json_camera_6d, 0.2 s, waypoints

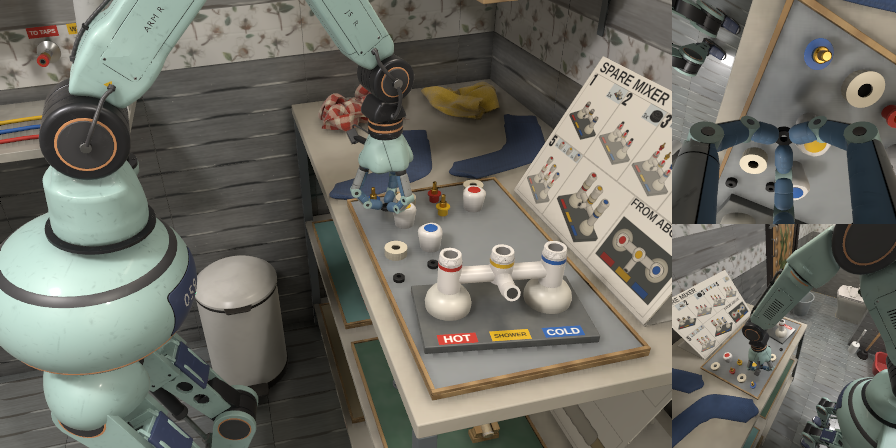R 93 -31 1118, 5 84 54, 99 -12 10, 13, tips 0 -15 132, 13 7 133, -13 7 132. Base. Camera 645, -6 -84 -54
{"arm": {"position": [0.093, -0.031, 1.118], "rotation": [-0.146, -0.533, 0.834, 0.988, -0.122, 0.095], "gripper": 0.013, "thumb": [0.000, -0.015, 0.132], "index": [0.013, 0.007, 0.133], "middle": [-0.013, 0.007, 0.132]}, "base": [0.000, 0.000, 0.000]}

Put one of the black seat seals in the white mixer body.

{"arm": {"position": [0.098, -0.049, 1.080], "rotation": [-0.146, -0.532, 0.834, 0.988, -0.121, 0.095], "gripper": 0.000, "thumb": [0.000, -0.012, 0.131], "index": [0.008, 0.005, 0.130], "middle": [-0.010, 0.006, 0.130]}, "base": [0.000, 0.000, 0.000]}
